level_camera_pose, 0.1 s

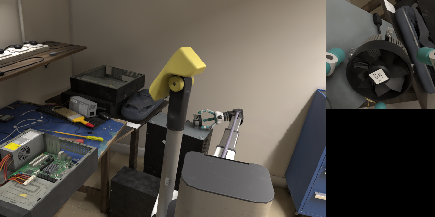R 339 777 1575, -96 27 0, -14 -48 86, 97, tips 0 -57 147, 49 28 147, -49 28 146. Camera 784, 4 41 91, 99 -10 0
R585694644404527500486452586097t500500500i500500500m500500500

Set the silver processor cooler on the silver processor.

R582694644404527498485452586098i501500500
